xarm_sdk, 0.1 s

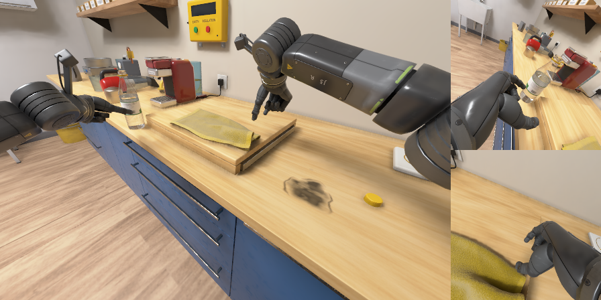R 735 -154 115, 23 22 -95, 67 -75 -1, 31, tips 14 15 124, 16 79 126, 6 44 74, -10 40 66, -22 39 59. L 781 294 115, 74 -51 -44, -56 -83 0, 49, tips 15 -3 124, 15 -90 125, 6 -44 75, -10 -40 66, -21 -39 59. Head -4 16. Camera 232 -5 296, 85 -7 -53, -7 -100 2
right.set_servo_cartesian([735.0, -154.1, 115.2, -179.7, -18.6, 41.7])
right.set_gripper_position(277)
right.move_thumb(13.8, 14.9, 124.2)
right.move_index(16.1, 78.7, 126.0)
right.move_middle(6.4, 43.7, 74.2)
right.move_ring(-9.9, 40.4, 65.7)
right.move_little(-21.6, 39.1, 59.4)
left.set_servo_cartesian([780.9, 294.1, 115.4, 179.6, -63.8, -33.9])
left.set_gripper_position(437)
left.move_thumb(14.9, -2.7, 124.2)
left.move_index(14.7, -90.3, 125.3)
left.move_middle(6.5, -43.8, 74.5)
left.move_ring(-10.0, -40.3, 66.1)
left.move_little(-21.5, -38.8, 59.4)
head.move(-3.9, 16.0)

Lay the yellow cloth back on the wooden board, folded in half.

right.set_servo_cartesian([731.3, -151.5, 113.4, -181.2, -22.0, 41.7])
right.set_gripper_position(268)
right.move_thumb(14.0, 15.1, 124.3)
right.move_index(14.4, 77.5, 124.8)
right.move_middle(6.6, 43.9, 74.5)
right.move_ring(-9.9, 40.4, 65.5)
right.move_little(-21.4, 39.2, 59.4)
left.set_servo_cartesian([781.0, 294.0, 115.4, 179.6, -63.8, -33.9])
left.set_gripper_position(435)
left.move_thumb(14.9, -3.3, 124.6)
left.move_index(14.8, -91.1, 125.2)
left.move_middle(6.5, -43.8, 74.6)
left.move_ring(-10.0, -39.8, 65.9)
left.move_little(-20.9, -39.0, 59.2)
